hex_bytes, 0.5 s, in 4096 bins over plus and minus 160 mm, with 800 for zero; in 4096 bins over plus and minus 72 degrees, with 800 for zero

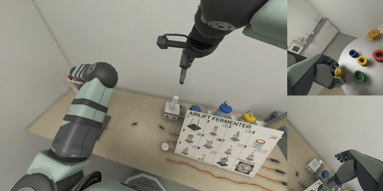R 133 205 300, 0 100 0, 27 0 96, 81, tips 13 -10 103, 18 89 104, 3 90 105, -11 90 102. L -315 519 325, 0 100 0, 25 0 97, 34, tips 12 -16 105, 20 -63 105, 5 -62 105, -8 -34 53. Base. Camera 718, 0 73 68, 100 0 0

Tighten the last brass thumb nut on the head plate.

80D7FC7FE8008008000008008008008008008008008008008008008008057F88077FD8022EB93480080080080080080080080080080080280F800800800
